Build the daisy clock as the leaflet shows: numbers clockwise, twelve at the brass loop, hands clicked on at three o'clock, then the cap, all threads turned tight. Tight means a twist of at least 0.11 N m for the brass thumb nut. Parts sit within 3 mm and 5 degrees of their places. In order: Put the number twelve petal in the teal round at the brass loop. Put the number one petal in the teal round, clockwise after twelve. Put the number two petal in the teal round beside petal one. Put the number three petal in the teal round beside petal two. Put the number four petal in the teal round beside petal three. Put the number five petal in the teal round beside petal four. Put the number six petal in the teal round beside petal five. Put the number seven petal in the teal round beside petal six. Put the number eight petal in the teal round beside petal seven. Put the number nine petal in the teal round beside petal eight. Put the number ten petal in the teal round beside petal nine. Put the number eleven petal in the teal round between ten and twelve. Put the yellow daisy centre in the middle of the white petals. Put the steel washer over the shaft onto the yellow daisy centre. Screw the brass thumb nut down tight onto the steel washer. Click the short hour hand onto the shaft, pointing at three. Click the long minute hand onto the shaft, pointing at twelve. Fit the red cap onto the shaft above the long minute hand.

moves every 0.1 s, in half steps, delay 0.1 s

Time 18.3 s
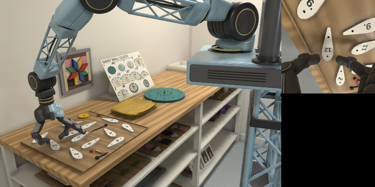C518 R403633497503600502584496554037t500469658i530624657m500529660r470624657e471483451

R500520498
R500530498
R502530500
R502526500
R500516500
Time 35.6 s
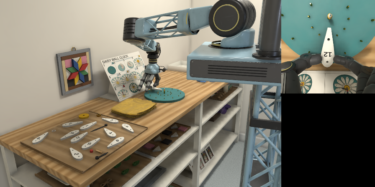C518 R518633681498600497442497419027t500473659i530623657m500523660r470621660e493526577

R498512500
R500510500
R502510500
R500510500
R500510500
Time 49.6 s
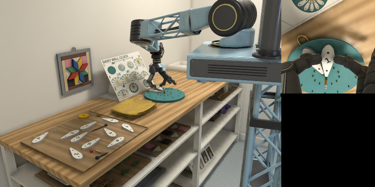C518 R528635690504600497590498543027t500473658i530621660m500523661r470625656e501528584

R500512500
R502510500
R502510500
R500508500
hold
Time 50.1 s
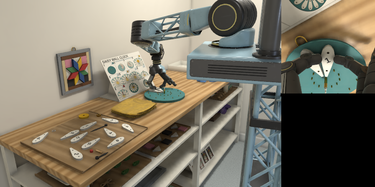C518 R528638690504600496590498543027t500473658i530621660m500523661r470625656e502530585

hold
Rt500507497i500504496m500489495r500501499
Rt500503499i500502499m500495498
Rt500499500i500501500m500501500r500499500
Rr500499500
Rt500498500
Rm500502500r500500501
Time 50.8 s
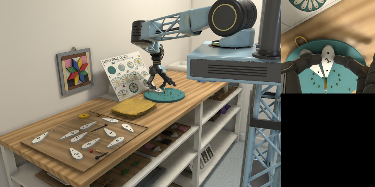C518 R528638690503600496590499543028t500473658i530622659m500524661r470624657e502530585

Rt500496500m500503500r500501500
hold
R500500498t500496501
R500488498
R499470496e488488492
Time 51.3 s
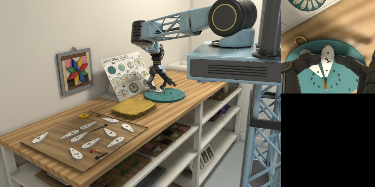C518 R528638690503600496590499543033t500471657i530621661m500527661r470626656e502530585

R494440489t500499501i500501499e474470481
R487418474t500502500i500503498e459452469
R472422440500498500500i500503497e435446442
R458446404i500504497e420454418
R446472382500498498500e412468395
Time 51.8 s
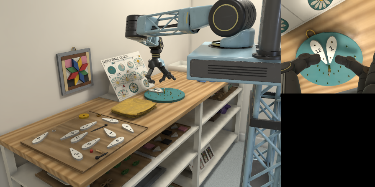C518 R525623684503600497590499543034t500470659i530622660m500527661r470625656e493521578

R443488379500496498500r500499501e419476390
R444500374m500500499e429484392
R443500377498496498500i500501499e437484390
R442502375t500501499e442484385
R442502375498496498500e448484382
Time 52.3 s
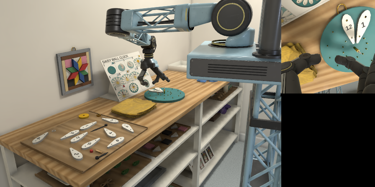C518 R511619653503600498589498546033t500471659i530623658m500527660r470625657e473514550

R442500375i500502498e456482380
R444500374498496500500
R443498377500496500500e469478376
R444504374500496498500e475490373
R443500377500496498500
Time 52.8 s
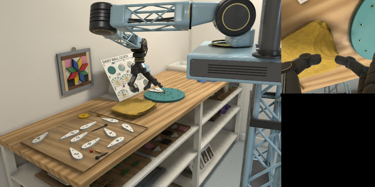C518 R497620622503600499588498548032t500471658i530623659m500527660r470625657e462509519

R445498376498496500500e490478378
R445500376498496500500e497486372
R445500376500494500500e503486373
R443498377e510476378
R445498378500496500500e517476380
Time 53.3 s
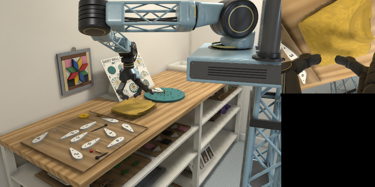C518 R482620590503600500586497552032t500471658i530623659m500527660r470625657e460505485

R447504378498496498500e523486379
R443498377500496500500e530482384
R445498378500496500500e535476387
R447500378500496500500e540480392
R445500378500494500500e544480395
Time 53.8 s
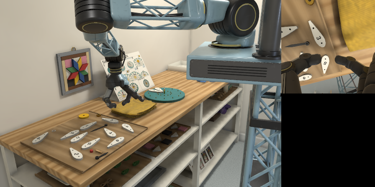C518 R468619558503600501584497554032t500471658i530623659m500527660r470625657e467499454

R445500376e548480403
R445498376500496500500e551480406
R445500378500496500500e553486410
R443500379e555486416
R447502378498496500500e553490426
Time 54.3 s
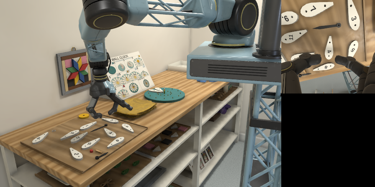C518 R454619527503600502582496557032t500471658i530623659m500527660r470625657e479494428

R445498378498496502500e553488430
R445500378e553490436
R445504378500498500500e550496443
R446512382500496500500e545506450
R456534403e531522463
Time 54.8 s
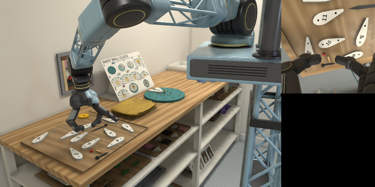C518 R439620495503600502581497559032t500471658i530623659m500527660r470625657e493493410

R467558427e514542479
R482560461
R493546485
R500524500
hold
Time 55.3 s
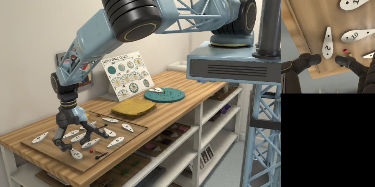C518 R432631478503600502580496560032t500471658i530623659m500527660r470625657e497501405

hold
hold
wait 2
R500500502
R501500504
hold
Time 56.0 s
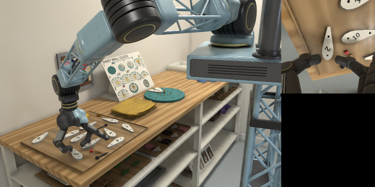C518 R432632479503600502580497560032t500471658i530623659m500527660r470625657e496501405

hold
hold
R500510498t500497500m500502500
R500522498
R500532498e498526500
R500534498t500499500e498530500
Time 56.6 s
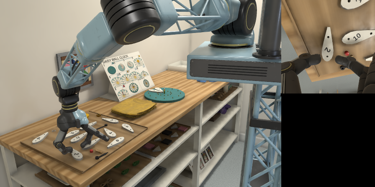C518 R432634479503600502580497560035t500470658i530623659m500528660r470625657e496502406

R502528498
R502518500
R502508500
R500502500
hold
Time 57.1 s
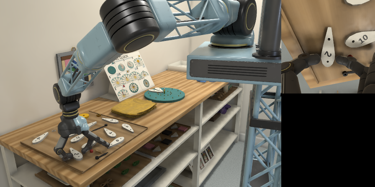C518 R432641479503600502580497560037t500469658i530623659m500529660r470625657e495507406

hold
Rt500503500i500502498m500498500
Rt500506500m500495500
hold
Rm500495500
Rt500503500m500496500
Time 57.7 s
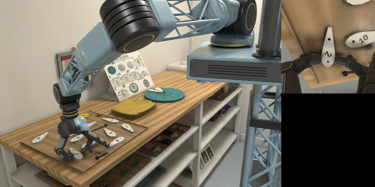C518 R432640479503600502580497560029t500473658i530622660m500525660r470625657e495507406

Rt500500499m500496498
Rt500506496i500499500m500487493r500497503
Rt500511493i500496504m500478488r500493506
Rt500513493i500493506m500478488r500491508
Rt500514493i500493505m500477488r500492507
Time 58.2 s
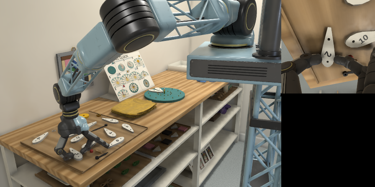C518 R432640479503600502580497560028t500473658i530618663m500524660r470621661e495507406

R500498500i500493505m500478489r500492506
R500496500t500513494i500493505m500479490r500492506
R500492502i500493505m500480490
R500484502t500512494i500494504m500481491r500495503
R502470502502498500500t500511494i500497502m500482491r500498501
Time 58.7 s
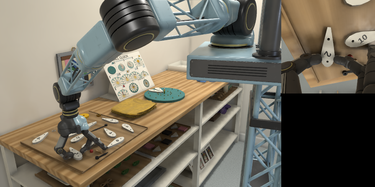C518 R432639479503600502580497560027t500473658i530608670m500523660r470610669e495506406

R506438511502494500500i500501499m500483492e511464492
R513412526500490500500t500510495i500501499m500484493r500497502e511446494
R528414560500482500500m500485493r500495503e496444511
R547440593500476498500i500497502e479454529
R558470617500472498500i500496502r500498501e464478542
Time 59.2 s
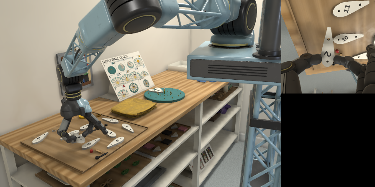C518 R436622487502600503573497568027t500473658i530606671m500523660r470605672e497496406

R561488622500468498500t500509495m500486493r500498501e455496550
R564498624500466498500i500498501r500498501e450506557
R562500624500464500500i500497501e449510561
R562500626500462500500e448516565
R562498626502460500500i500497501m500486494r500498501e447520574
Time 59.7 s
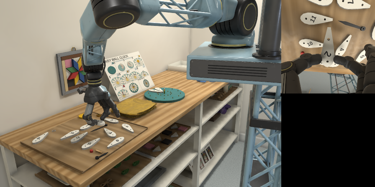C518 R452620518501600503550497587027t500473658i530601674m500523660r470602674e486494419

R562500626502458500500i500496502e447520580
R562500624500456500500e447530590
R563498624500454500500i500496502r500498501e449534594
R564500626502454500500e452532599
R562500624502454500500e456534607
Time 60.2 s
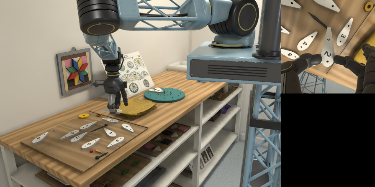C518 R468619550500600503513497599027t500473658i530596676m500523660r470600675e472500441

R562500624502452500500e461538610
R561498624502452500500i500499500r500499500e466538617
R563498624500452500500e471540622
R562500626500452500500r500499500e477538631
R562500626502450500500r500498501e486536633
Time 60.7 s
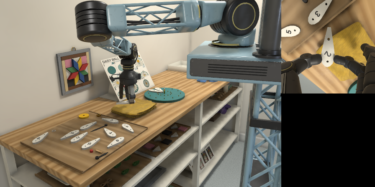C518 R485619586499600503466497594027t500473658i530594676m500523660r470598675e461511478

R562500624502450500500e494536632
R563496624502452500500r500497501e502538630
R564502624500454500500e508536633
R562500626502454502500e517530635
R563498624502456502500e525528634
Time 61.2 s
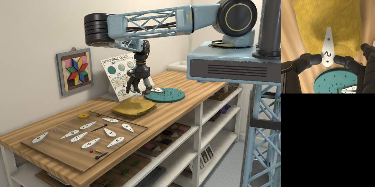C518 R500619615499600502432497573027t500473658i530594676m500523661r470594676e461518505

R563498624502456502500e533526634
R563500624502458500500e541526633
R562500624502460500500e545520626
R562498624502462502500e553518624
R562498624502464502500e562516624
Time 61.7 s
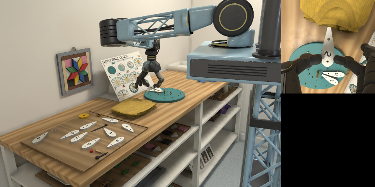C518 R516619647498600501409497542027t500473658i530594676m500523661r470594676e469524540

R563498624502468502500e569516621
R562498624502470502500e574510614
R562502624502472502500e584514614
R559510621502476502500e588514605
R551536602504484501500e583522588
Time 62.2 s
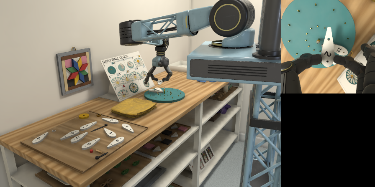C518 R534620682497600499401497513027t500473658i530594676m500523661r470594676e493529576

R538558576504492501500e569532562
R518560539e544532534
R505544515e518526511
R496522501
hold
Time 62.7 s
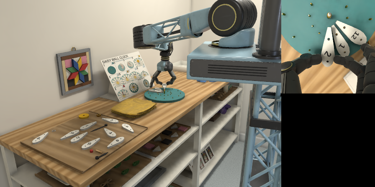C518 R539632692497600500401497510027t500473658i530594676m500523661r470594676e504535586

R498500498502500500500
hold
hold
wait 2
R500502498
R497500496500498500500
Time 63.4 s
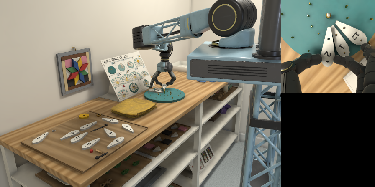C518 R539632692497600501401497510027t500473658i530594676m500523661r470594676e504536585

hold
hold
R502500502
Rt500508496i500513493r500513493
Ri500514492r500514492
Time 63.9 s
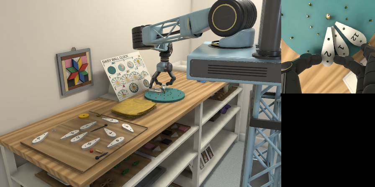C518 R538632692497600501400497509027t500473658i530594676m500523661r470594676e503536585

Ri500514492r500514492
Ri500514491r500514491
Ri500513491r500513491
Ri500512492r500512491
Ri500509493r500509493
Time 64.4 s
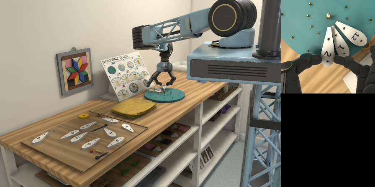C518 R539632692497600501400497509027t500473658i530614665m500523661r470615665e503536585

Ri500507494r500506495
hold
hold
R502502500
R502506500498502498500
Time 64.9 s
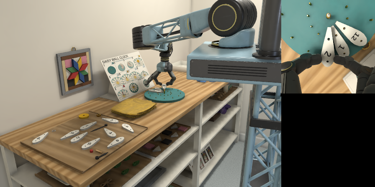C518 R539632692497600501400497509027t500473658i530625656m500523661r470624657e503536585

R504510499
R504512499
R504512499500500498500
R500510500
R500510500
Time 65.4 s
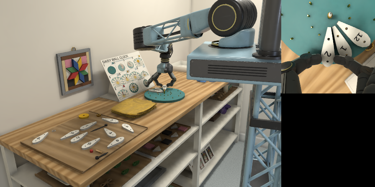C518 R540635692498600500400498510027t500473658i530625656m500523661r470624657e505537586

R500510498
R500510498
R498510500
R500508500
hold
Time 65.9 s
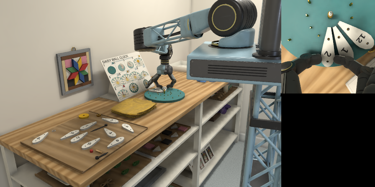C518 R539638692498600500400499510027t500473658i530625656m500523661r470624657e505538586

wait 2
Rt500506497i500501500m500490496r500501499
Rt500502499m500497499
Rt500499500m500501500r500499500
Ri500499501r500499501
Rt500498500m500502500
Rt500498500
